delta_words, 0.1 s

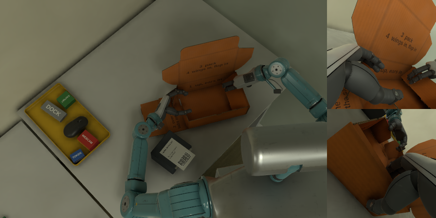R 283 1380 707, -25 94 24, -94 -18 -28, 45, tips 15 17 124, 21 78 126, 4 77 125. L 80 1346 618, 95 28 16, 13 13 -98, 60, tips 26 -12 125, 21 -86 125, 7 -88 125. Base. Camera 2180, -1 92 40, 100 1 0

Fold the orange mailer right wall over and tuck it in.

R right 1 down 6 away 3 tipaway 2 ccw 1 tipright 2 close 11t500508499i500494499m500497499 L right 1 down 12 near 1 tipnear 1 open 3t489503500i500501500m497501500 B500500500
